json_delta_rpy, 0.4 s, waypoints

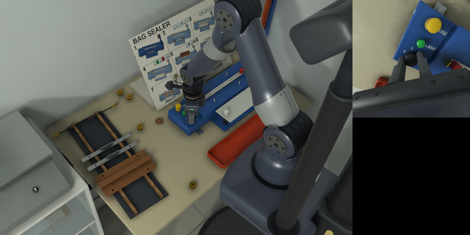R 431 -18 63, 0 0 -100, 64 -77 0, 26. Base. Camera -176 714 1185, 44 -47 -76, -73 -68 0

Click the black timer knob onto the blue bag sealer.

{"arm": {"position": {"x": 0.9, "y": 0.4, "z": 3.4}, "rotation": {"roll": -0.1, "pitch": 0.1, "yaw": 0.0}, "grip": 0.38}, "base": {"forward": -0.1, "left": 0.0, "turn_left": 0.0}}
